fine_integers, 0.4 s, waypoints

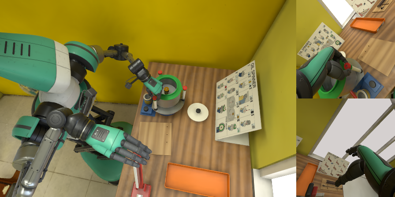R 452 -219 571, 49 -9 -87, 85 -15 50, 96, tips 15 -12 123, 21 106 124, 4 106 125, -13 107 122, -28 104 102. L 427 157 232, 0 0 -100, -94 34 0, 10, tips 15 -29 124, 15 -62 125, 7 -45 63, -10 -43 56, -22 -42 51. Base. Camera 574 -343 1129, -18 47 -86, 97 22 -8
45191,-21872,57111,20683,17371,4620,9600,1496,-1204,12306,2111,10566,12424,395,10634,12532,-1254,10670,12162,-2815,10437,10222,42722,15722,23162,-18084,25689,-46,956,1485,-2892,12380,1528,-6202,12544,681,-4494,6285,-997,-4328,5604,-2195,-4175,5063,0,0,0

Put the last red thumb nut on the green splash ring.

45214,-21869,57102,20684,17372,4618,9600,1492,-1200,12307,2113,10562,12425,393,10631,12533,-1256,10666,12164,-2816,10434,10224,42735,15728,23128,-12434,28913,-133,0,1629,-4221,12037,1738,-4863,12109,677,-4510,6301,-1008,-4350,5599,-2159,-4177,5054,8,-11,-3
